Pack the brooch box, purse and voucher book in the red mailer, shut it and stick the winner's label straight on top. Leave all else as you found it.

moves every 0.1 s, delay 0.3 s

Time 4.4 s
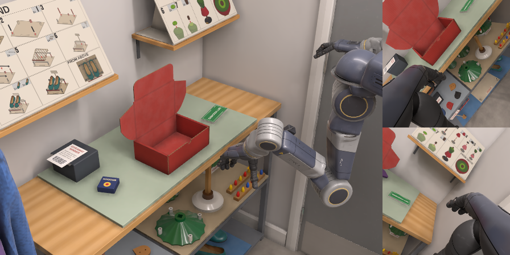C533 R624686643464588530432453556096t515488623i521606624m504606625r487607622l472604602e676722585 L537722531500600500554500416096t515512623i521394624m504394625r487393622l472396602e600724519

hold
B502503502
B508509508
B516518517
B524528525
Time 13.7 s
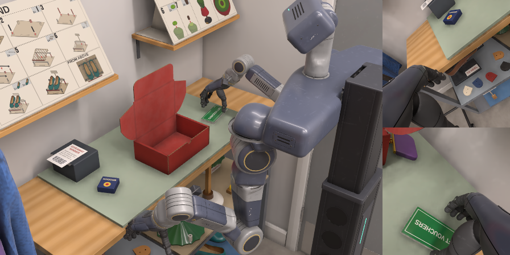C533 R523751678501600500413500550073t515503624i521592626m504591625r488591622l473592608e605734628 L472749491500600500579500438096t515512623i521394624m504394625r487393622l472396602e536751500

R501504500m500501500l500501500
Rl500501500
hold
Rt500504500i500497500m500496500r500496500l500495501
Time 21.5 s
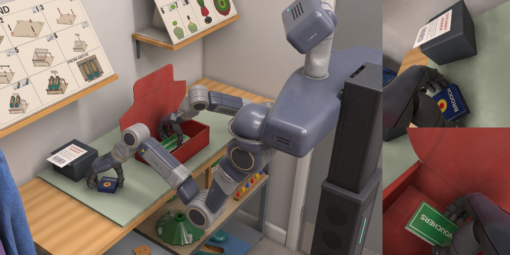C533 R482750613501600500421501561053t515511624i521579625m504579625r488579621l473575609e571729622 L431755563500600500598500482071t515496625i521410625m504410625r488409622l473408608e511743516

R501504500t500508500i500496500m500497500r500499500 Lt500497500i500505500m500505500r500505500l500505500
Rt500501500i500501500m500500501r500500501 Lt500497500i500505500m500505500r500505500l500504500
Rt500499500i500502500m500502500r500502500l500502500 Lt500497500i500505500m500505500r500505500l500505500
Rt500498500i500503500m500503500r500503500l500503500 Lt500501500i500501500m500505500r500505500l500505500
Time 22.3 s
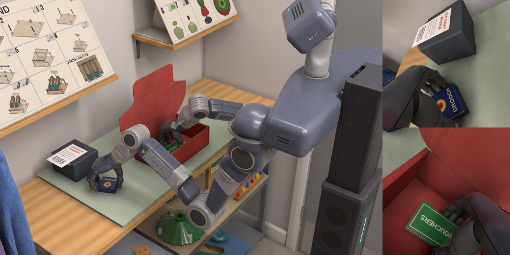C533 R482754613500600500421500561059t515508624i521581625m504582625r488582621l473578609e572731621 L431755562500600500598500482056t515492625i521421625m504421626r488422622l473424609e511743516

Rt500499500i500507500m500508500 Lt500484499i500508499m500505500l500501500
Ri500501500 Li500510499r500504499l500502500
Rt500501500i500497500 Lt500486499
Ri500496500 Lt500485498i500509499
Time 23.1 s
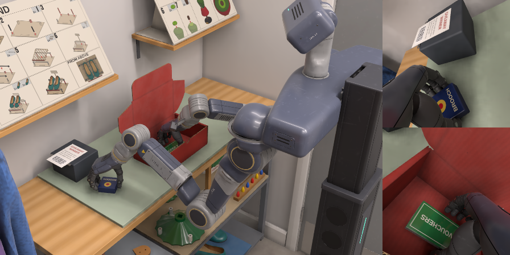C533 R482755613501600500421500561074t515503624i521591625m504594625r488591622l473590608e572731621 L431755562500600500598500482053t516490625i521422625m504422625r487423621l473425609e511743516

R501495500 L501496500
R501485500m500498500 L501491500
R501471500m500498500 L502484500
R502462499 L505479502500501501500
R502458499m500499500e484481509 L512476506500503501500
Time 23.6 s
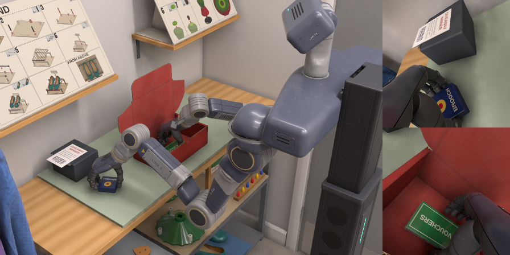C533 R482750613501600500421501561073t515503624i521590625m504592626r488591622l473590608e571730621 L431753563500600500598500482053t516490624i521422625m504422625r487423621l473425609e510742517

R502458499499500501500e485480510 L522476511500505500500
R506463500497501503500t500491500i500509500m500508500r499509500l500507497 L529476516500508500500
R513471502495503505500t500485499i500515499m500515500r499516500l500512495 L534477520500510500500
R519479503492504508500 L536477523500510500500t499484499m500504499
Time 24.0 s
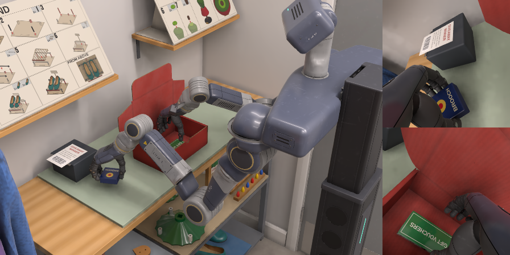C533 R482734613500600500421500561073t515503624i521590625m504591626r488591622l473590608e565722625 L436744565499600500597501478053t516490624i521422625m504422625r487423621l473425609e509741519

R523485503489505510500l500507497 L536478524499510500500
R524488503488505512500l499504498 L534481527499510499500
R524489503488505512500t500499500 L531483530500510499500
R524490503488505511500 L530486532500509500500
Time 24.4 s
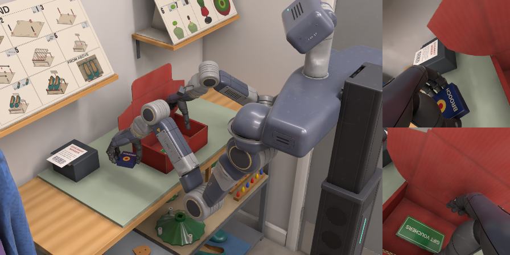C533 R489724613488599488425499566096t515489623i521605624m504605626r487606622l472602603e570725626 L451734575499600500593501463053t516490625i521422625m504422625r487423621l473425609e509740524

R524490504487505511500 L530489534500509500500
R523490506487505512500 L530491535501509500500
R522490510488506512500 L529492535501509499500
R520491514488506511500 L525494531500508499500
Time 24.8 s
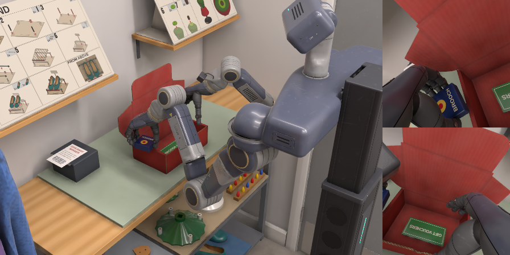C533 R500719615466589470431499573096t515488623i521605624m504606626r487606622l472605602e581734622 L466728591499600500586500448053t516490625i521422625m504422625r487423621l473425609e509736531

R518492516488505511500e523513486 L520495524500506500500
R517493517488505512500 L512497515501504500500
R517493518488505512500 L505498505
R517492517488505511500 L501499499500500500500
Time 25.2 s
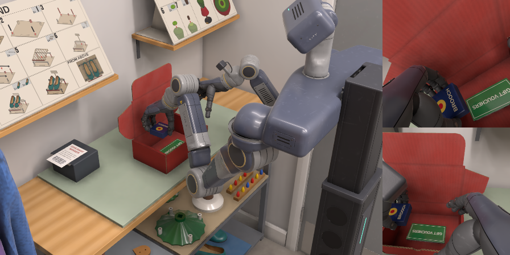C533 R507715620450577459437500578096t515488623i521605624m504606626r487606622l472605602e592741615 L476726603500600499580500440053t516490625i521422625m504422625r487423621l473425609e510732538

R517492517489505511500
R516492517489506512500
R516492517488506512500
R515491517488505512500
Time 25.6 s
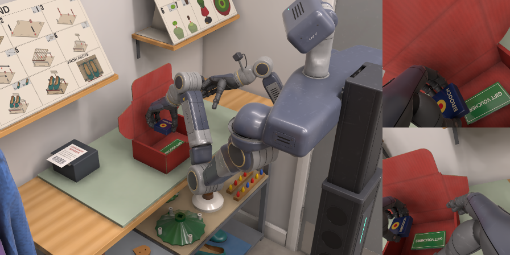C533 R514710629433556451444505583096t515488623i521605624m504606626r487606622l472605602e598746606 L477725605500600500579500439053t516490625i521422625m504422625r487423621l473425609e511732539

R514491518488505512500
R513491518488505512500
R513491517488505512500
R514491517488506512500
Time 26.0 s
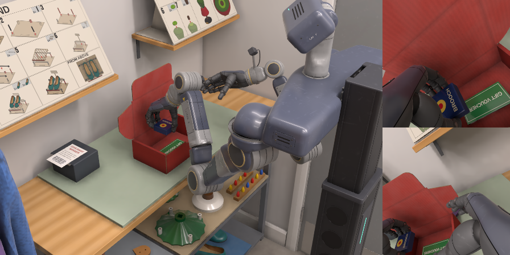C533 R520706636421535449449509586096t515488623i521605624m504606626r487606622l472605602e601748600 L477725605500600500579500439053t516490625i521422625m504422625r487423621l473425609e511732539

R514491517488506512500
R512492514489504510500 Lt498484498r501503500
R509494511492503508500
R505496506495503505500
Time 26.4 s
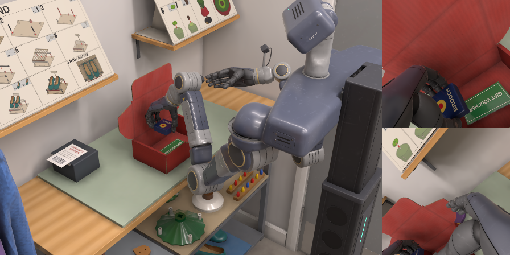C533 R525702644413510452454517587096t515488623i521605624m504606626r487606622l472605602e603749595 L477725605500600500579500439053t516490625i521422625m504422625r487423621l473425609e511732539

R502498502
hold
hold
hold
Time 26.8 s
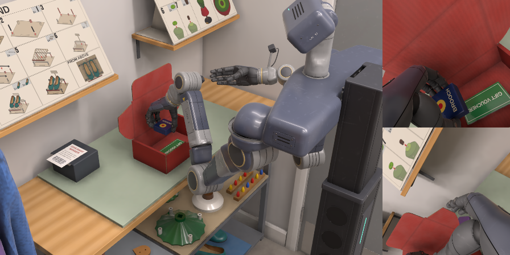C533 R528699648411499455456520587096t515488623i521605624m504606626r487606622l472605602e603750594 L477725605500600500579500439053t515490624i521422625m504422625r488422622l473425609e511732539

Lt500484499
R500499497
R499499497
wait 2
Lt501484498i499508499
L500501499
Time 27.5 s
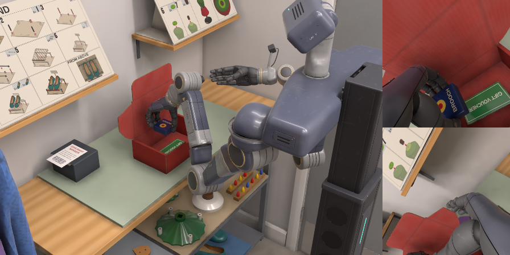C533 R527699648411500455456520587096t515488623i521605624m504606626r487606622l472605602e603750593 L477725605500600500579500439053t515490625i521422625m504422625r488422622l473425609e511732539

L498508501
L496518503501501500500
L495528503
L496534501
L499535500
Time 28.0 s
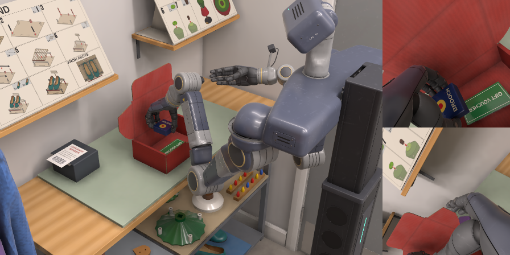C533 R527699648411500455456520587096t515488623i521605624m504606626r487606622l472605602e603750593 L476728605500600500579500439053t516490624i520422625m504422625r488423622l473425609e511734537

L500533499
L500527499
L501520499
L501512499
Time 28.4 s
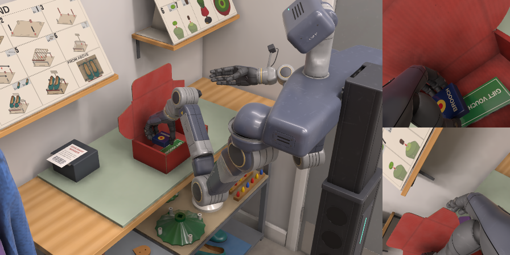C533 R527699648411500455456520587096t515488623i521605624m504606626r487606622l472605602e603750593 L475745606500600500579500438053t516490624i520422625m504422625r488423622l473425609e515739530

L500507499t500488499i500506499r500502500
L500503499t500496500i500502500m500501500r500501500
Lt500501500i500499500m500499500r500499500l500499500
Lt500502500i500498500m500498500r500498500l500497500
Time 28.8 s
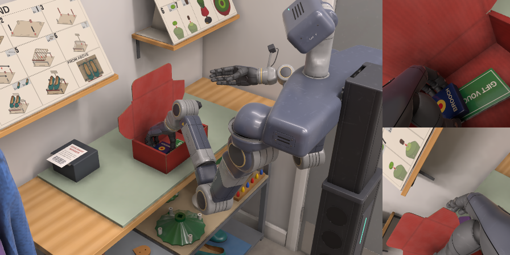C533 R527699648411500455456520587096t515488623i521605624m504606626r487606622l472605602e603750593 L475751607500600501579500438053t516490624i520422625m504422625r488423622l473425609e517741527

Lt500503500i500497500m500496500r500496500l500496500
Lt500504500i500496500m500495500r500495500l500495500
Lt500507500i500490500m500490500r500488500l500485499
Lt499504500r500490500
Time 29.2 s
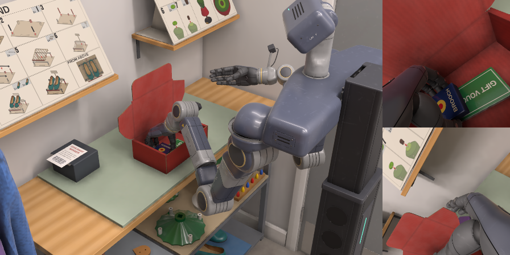C533 R527699648411500455456520587096t515488623i521605624m504606626r487606622l472605602e603750593 L475752607500600500579500438057t516492624i520420625m504420625r488421622l473424609e517742527

Lt499501500
hold
Lt500499500
hold
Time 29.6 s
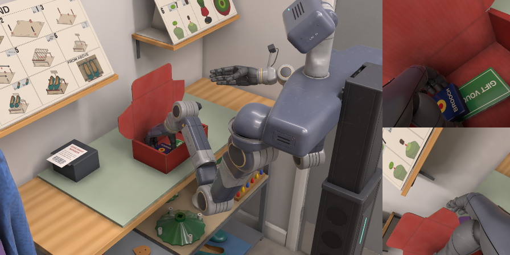C533 R527699648411500455456520587096t515488623i521605624m504606626r487606622l472605602e603750593 L475752607500600501579500438072t515498624i520411625m504411625r488410622l472408608e517742527

hold
R499503500501500496500t500505501i500495501m500496499r501495500l501496502 L501489499t500492500i501508500m500508500r500508500l500508501
R498506502504500491500 L501476499t500488500i501512500m500512500r500511500l500512501
R496508503506501487500t500504501i500497501m500501500r500496500 L500465499t500489500i500512500m500512500r500511500l500513500
R495510504507502484500t500507502i500497501m500500501 L500460499t500489500i500512500m500512500r500512500l500511500
R494511505507502483500t500500501i500499500m500498500 L500460498500502500500t500490500i500510500m500507500r500511500l500505500
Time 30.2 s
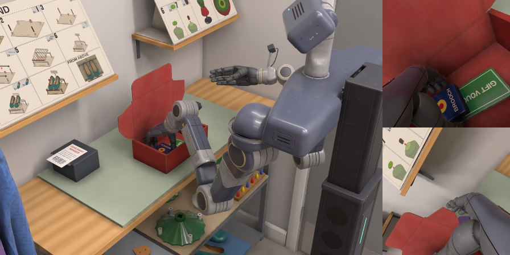C533 R527701648411504455457521588096t515490623i521602625m504603625r487604622l472602603e602749596 L475748606500600501579500438064t515493625i521414625m504414625r488413622l473413609e516740529

R494511505507501483500i500500499 L500465497499504501500t500491500i500505500m500505500r500506500l500505500
R493511504507501483500t500497499i500502499e499492523 L499477496499508504500t500497500i500503500m500504500r500504500
R493511504507501483500 L499489495499512505500t500501500m500501500
R494511504507502483500 L499496493499515506500t500496499i500504499m500502499
